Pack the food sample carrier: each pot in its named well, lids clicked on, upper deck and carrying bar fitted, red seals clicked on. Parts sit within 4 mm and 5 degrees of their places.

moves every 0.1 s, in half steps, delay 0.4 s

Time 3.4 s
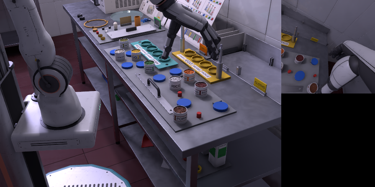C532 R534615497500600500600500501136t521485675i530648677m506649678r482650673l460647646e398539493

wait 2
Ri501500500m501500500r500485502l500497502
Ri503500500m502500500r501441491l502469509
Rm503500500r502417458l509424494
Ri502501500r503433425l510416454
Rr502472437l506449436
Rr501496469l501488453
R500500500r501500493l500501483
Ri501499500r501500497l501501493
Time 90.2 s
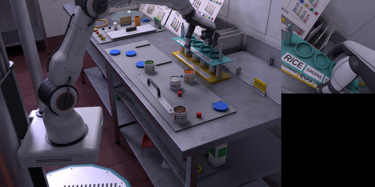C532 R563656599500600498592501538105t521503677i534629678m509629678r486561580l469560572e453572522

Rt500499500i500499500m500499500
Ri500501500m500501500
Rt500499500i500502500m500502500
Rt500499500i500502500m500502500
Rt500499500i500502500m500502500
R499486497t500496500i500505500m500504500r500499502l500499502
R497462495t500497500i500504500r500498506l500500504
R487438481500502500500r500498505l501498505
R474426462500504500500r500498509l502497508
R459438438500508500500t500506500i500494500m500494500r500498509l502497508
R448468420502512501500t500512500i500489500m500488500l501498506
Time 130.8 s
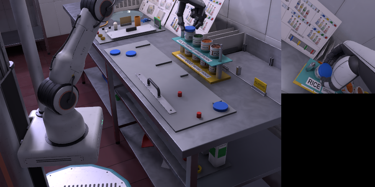C532 R555638626499600499592501539052t520528676i533601678m509601678r486560582l469559574e455580535

hold
R496496499
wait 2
R497498497
hold
Rt501507499i500497499m499495498r500501499
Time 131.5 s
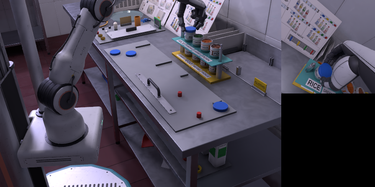C532 R555638627500600500592500539052t520528676i533601678m509601678r486560582l469559574e454580534

R502502501t501508499r500501498l500500499
R504506501t501509499
R502512501t501512499i500496500m500494499
R501514498t501514498i500495499m500493498l501501499
R499516497t501513498
R499514497t501514498i499494499m500492498l501500500
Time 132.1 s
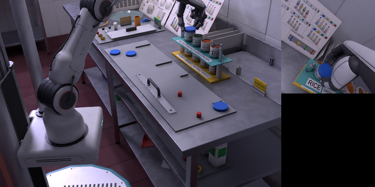C532 R556639627500600500592500539051t520528676i533600678m508601677r486560581l469559573e455580535

R499514497t502524495i499489498m500488496r500500501
R499516497t502532492i498485497m500484495r499500500
R497518497
R498520499t502533492i498485497m500483495
R498524499r500501499l500500499
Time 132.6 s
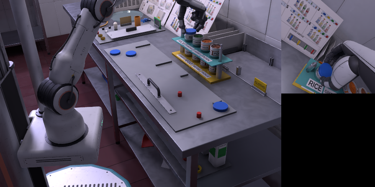C532 R556642627500600500592500539050t521529677i534600678m508601677r486561580l469559573e455580535

R499528497
Rt504533492m500485496
hold
hold
R497518497t501517497i499492498m500492498
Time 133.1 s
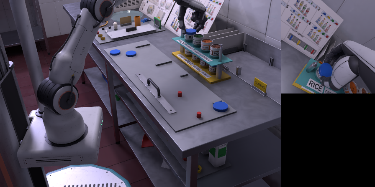C532 R556642627501600501592499539049t520529676i534599678m509601677r485561580l469559572e455580535

R497514497t499500500i500499500m500499500
R497510497t500499500i500501500m500501500
R497502497t500499500i500502500m500502500
R497492497t500499500i500502500m500502500
R499482497t500501500i499500500m500500499
R497464497t500495500i499507500m500505500r500499502l500499502
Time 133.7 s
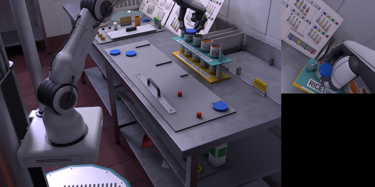C532 R556643627500600500592500539052t520527677i535600678m509601677r486561580l469559572e455580535

R489450494i499508500m500506501r500500505
R465444485m500506501r500498505l501497507
R439452474t501500500r500495506l501499505
R416484475r500497506l502497505
R402516483r500498505l502498504
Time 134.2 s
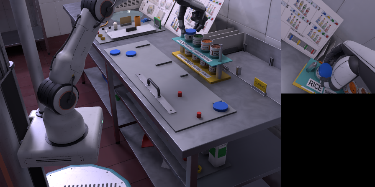C532 R556639627500600500592500539060t521524677i534606678m509606677r486560581l468558573e454579534

R399534499l501499504
R398534511r500500503
R398534522l500501502
R400534525r500501502l500501502
R401534527
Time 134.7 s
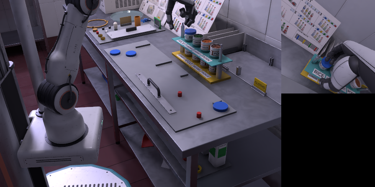C532 R536635623501600501592499539065t521523677i534610678m509610678r486556590l470554581e439568524

R401534527
R399534526
R404536526
R405540526
R410548524
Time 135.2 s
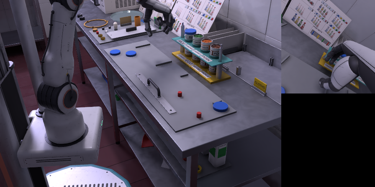C532 R509644629501600500592499539065t521523677i534610678m509610678r486557593l469556585e429564521

R422560521
R438566518
R462560509
R484544503
R496522499
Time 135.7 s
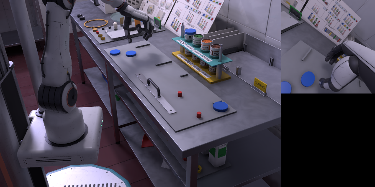C532 R484656637501600500592499539065t521523677i534610678m509610678r486557593l470556585e424564524

hold
hold
hold
hold
hold
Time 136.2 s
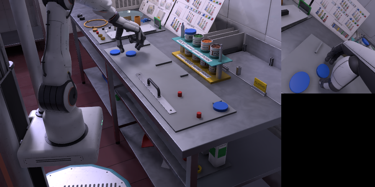C532 R477668639500600500592500539065t521523677i534610678m509610678r486557593l470556585e423566527

R503498499
R503500499
R503500499
hold
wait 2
R499510497
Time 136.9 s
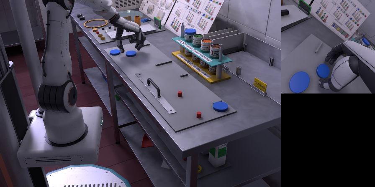C532 R477668639500600500592500539065t521523677i534610678m509610678r486557593l470556585e423566527

R499522497t500503500i500498500m500497500
R501528498i500499500m500499500l501500499
R500522500t500506500i500497500m500497500r500501496l501500496
Rt500501500i500499500m500499500r500500501l501500500
R499504497t500504500i500498500m500498500r500500499l500500499
Rt500499500m501500500r500500502l500500502
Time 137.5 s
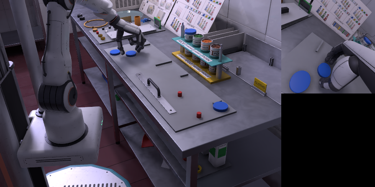C532 R477672639500600500592500539062t521525677i534609678m509608678r486557593l470556584e424566529

Rt500504500i500495500m500495500
Rt500505500
Ri500495500m500495500
Rt501505500i500497500m500496500
Rt501503500i500499500m500499500
Rt501507499i500499500m500498499r500500497l500500498
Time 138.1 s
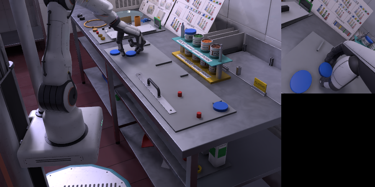C532 R477673639500600500592500539055t521527677i534604678m509604678r486557593l470556584e424567529

R501500496r500500496l501500496
R503490497t501509499i499497500m500497500r500500496
R508472496m500497499r500500496l501501496
R514452494i499496499m500496499r500500496l501501497
R531438487t500506499r500501496l500501497
R551432479i500496499r500501496l500501497
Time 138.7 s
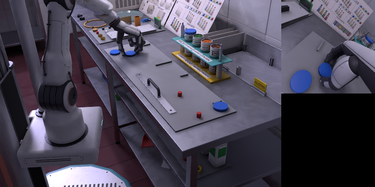C532 R477673639500600500592500539052t521529677i534603678m509603678r486557590l470556581e424567529

R567436475
R578444473r499501497l500501498
R586452469
R588456467
R588460467r500502499l500500499
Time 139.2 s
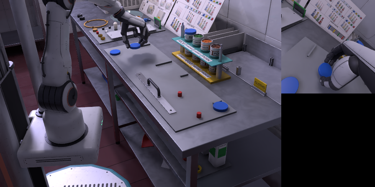C532 R488657635500600500592500539052t521529677i534602678m509602678r486558584l470558576e425564523

R588462467
R589462465
R591462466
R590464468
R588462467
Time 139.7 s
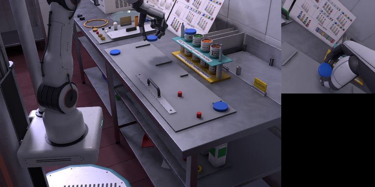C532 R511646627499600500592501539052t521529677i534602678m509602678r486560581l469558574e431564521

R588462467
R588462467
R591468466
R591474466
R584492468
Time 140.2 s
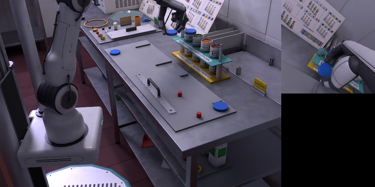C532 R536636618499600500592501539052t521529677i534602678m509602678r486560581l469558574e440567522

R569514474
R546528481
R522530490
R505520497
R498508499
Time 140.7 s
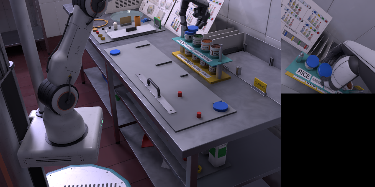C532 R558632611499600500592501539052t521529677i534602678m509602678r486560581l469558574e450572525

hold
R497498497
hold
hold
hold
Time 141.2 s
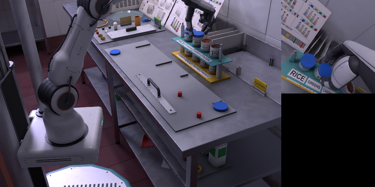C532 R562638609500600500592500539052t521529677i534602678m509602678r486560581l469558574e454574525

hold
R496496499
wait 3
R500502500t500508498m500496499
R502508501t500509498r500501499l501501499
R502512501t500510499i500496499m500495499
R499512497t501513498i499494499m500493498r499501499
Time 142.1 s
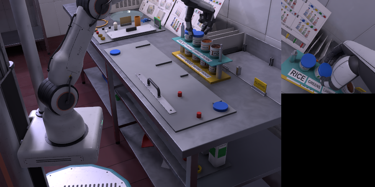C532 R562638609500600500592500539052t521529677i534602678m509602678r486560581l469558574e453574525

R497514497t501515498i499493499r499501499l500500499
R499514497t501518497i499492499m500491498r500500499
R499514497t502528494i499486497m499487496l501500500
R499516497t503533492i498484496m499484495l501500500
R497518497
